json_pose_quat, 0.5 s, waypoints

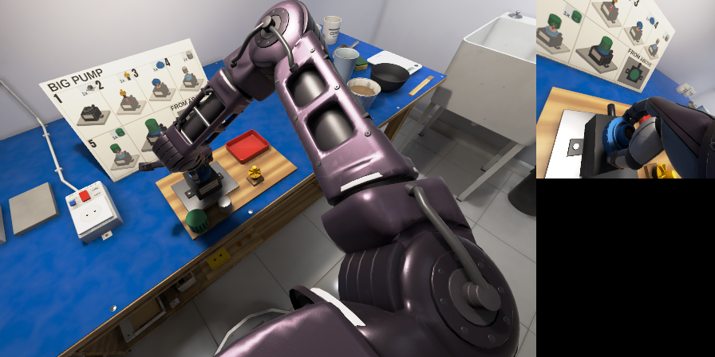R 538 -128 92, -1 0 -100, 84 -55 -1, 49, tips 13 9 105, 20 71 105, 4 71 105, -8 34 50, -18 33 45. Base. Camera 111 -46 579, 48 -36 -80, -60 -80 0
{"arm": {"position": [0.538, -0.128, 0.092], "rotation": [0.001, -0.879, -0.476, 0.005], "gripper": 0.049, "thumb": [0.013, 0.009, 0.105], "index": [0.020, 0.071, 0.105], "middle": [0.004, 0.071, 0.105], "ring": [-0.008, 0.034, 0.050], "little": [-0.018, 0.033, 0.045]}, "base": [0.000, 0.000, 0.000]}

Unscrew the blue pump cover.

{"arm": {"position": [0.538, -0.128, 0.093], "rotation": [0.001, -0.536, -0.844, 0.002], "gripper": 0.036, "thumb": [0.014, 0.023, 0.103], "index": [0.020, 0.062, 0.105], "middle": [0.005, 0.062, 0.104], "ring": [-0.008, 0.035, 0.048], "little": [-0.018, 0.034, 0.043]}}
